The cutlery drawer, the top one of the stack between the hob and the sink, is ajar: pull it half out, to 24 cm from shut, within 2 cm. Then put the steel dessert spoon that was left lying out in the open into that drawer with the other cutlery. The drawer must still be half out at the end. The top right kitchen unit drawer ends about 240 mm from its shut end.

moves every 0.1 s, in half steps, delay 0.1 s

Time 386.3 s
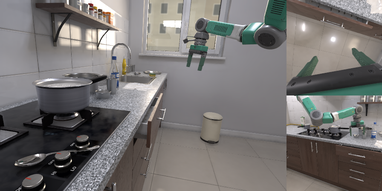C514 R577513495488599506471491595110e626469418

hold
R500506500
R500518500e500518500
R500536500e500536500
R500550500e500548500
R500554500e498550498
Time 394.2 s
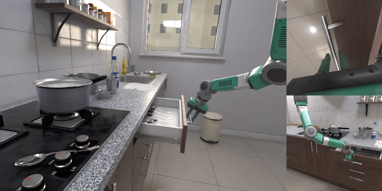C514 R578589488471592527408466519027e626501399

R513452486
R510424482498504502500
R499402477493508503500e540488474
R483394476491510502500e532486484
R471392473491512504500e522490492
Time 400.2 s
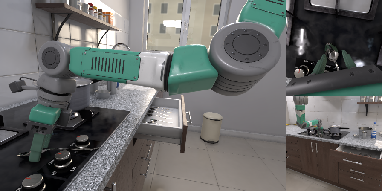C514 R442557341470595493479501598047e545497326

R529500510
R525500509e527520508
R515500505
hold
hold
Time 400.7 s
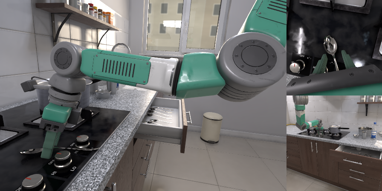C514 R447557343470595494479500598047e549500327

hold
hold
R508500502496502499483
R518500504492504498471
R523500505490504498500
R522500503490504498500
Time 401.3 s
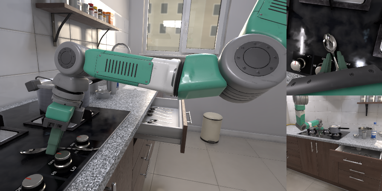C514 R449557343471595491480503598018e550501327

R514500503
hold
hold
R500500500500500500482
hold
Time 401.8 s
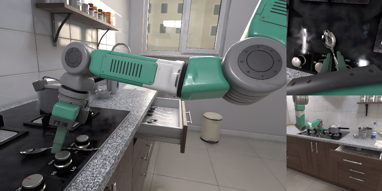C514 R452557344471595488482507598018e552502327

hold
hold
R500498500
R500486500
R500468500
R504448499e502496492
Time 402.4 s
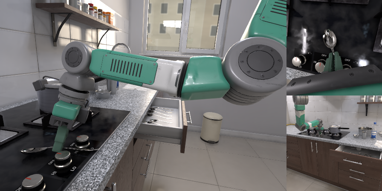C514 R452556344471595488482507598005e552502327

R513434499e504498491
R525430499e512500490
R531432496e517502489
R531446496
R523464497e510496484
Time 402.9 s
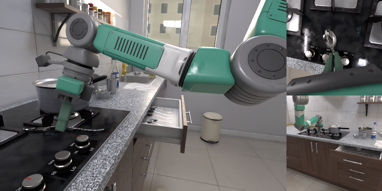C514 R456540343471595488482506598005e554502325

R513482499e503494484
hold
hold
R500500500
hold
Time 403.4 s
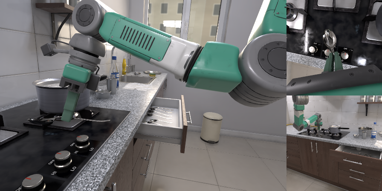C514 R459536343471595488482507598005e555501322

R513498505e509500494
R535498516500502500500e525500481
R561500531500504500500e539500471
R582502548500504500500e552512487
R590502568500506498500e555524510
R584502585500506498500e545530528
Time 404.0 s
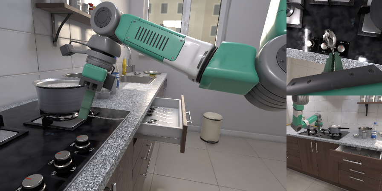C514 R470535348470595488484507598005e562502319

R567502598500506498500e525526536
R553502607e505524542
R541502613502504498500e490520547
R531502615502506500500e481518553
R528502618e477516561
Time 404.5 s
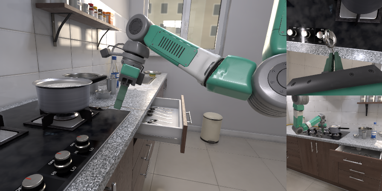C514 R486536373471595490488506599005e568508328

R528502620500506500500e474514566
R526502618
R527502614502506500500
R528502616502506500500
R533504615502506500500e466498562
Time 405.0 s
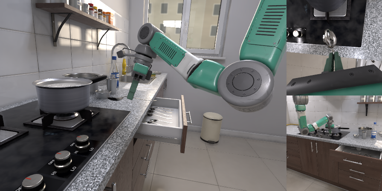C514 R493536402470595492492506600005e561511343

R537504614e466496562
R543504614502506498500e464492562
R546504612e462488562
R550506611502506498500e466486562
R557508606502506498500e472484566
